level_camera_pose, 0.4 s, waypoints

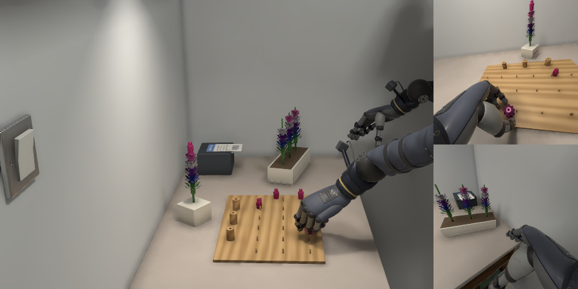R 441 548 1706, -45 86 -22, -49 -3 87, 96, tips 15 -12 123, 21 106 124, 4 106 125, -13 107 122, -28 104 102. L 202 620 1264, -13 90 41, 95 0 31, 22, tips 15 -21 124, 15 -72 125, 6 -43 74, -10 -40 66, -22 -39 59. Camera 652, -1 30 95, 100 5 0
R610637677455586478451497587096t500500500i500500500m500500500r500500500l500500500 L550655566487590541595500531022t500500500i500500500m500500500r500500500l500500500

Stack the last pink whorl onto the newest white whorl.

R610637677455586478452497588096 L550656566487591540595500530018t500496500i500504500r500499499l500500499
